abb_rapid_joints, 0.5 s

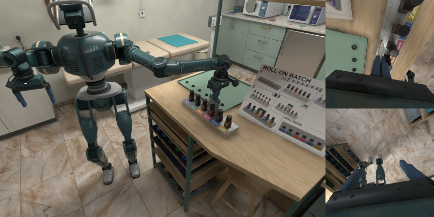R joints 111 54 -90 120 -70 98 -112, 366 -199 232, 0 0 -100, 0 -100 0, 110. L joints 85 25 79 49 98 99 -55, 410 653 119, -8 -3 -100, 32 -95 0, 3. Torso joints 444. Base. Camera 1170 205 685, -79 16 -60, 23 97 -4
T_ROB_R: MoveAbsJ [111.4,53.6,-90.4,120.0,-70.5,98.0,-112.2], vmax, fine, tool0;
T_ROB_R: g_MoveTo 110.0;
T_ROB_L: MoveAbsJ [84.6,25.2,79.4,49.0,98.3,99.3,-55.0], vmax, fine, tool0;
T_ROB_L: g_MoveTo 2.8;
Set_torso [443.7];
Set_base [0.0,0.0,0.0];

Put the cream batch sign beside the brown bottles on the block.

T_ROB_L: MoveAbsJ [84.0,25.4,80.0,48.4,98.6,98.6,-54.6], vmax, fine, tool0;
T_ROB_L: g_MoveTo 0.0;
Set_base [-0.3,0.0,0.0];
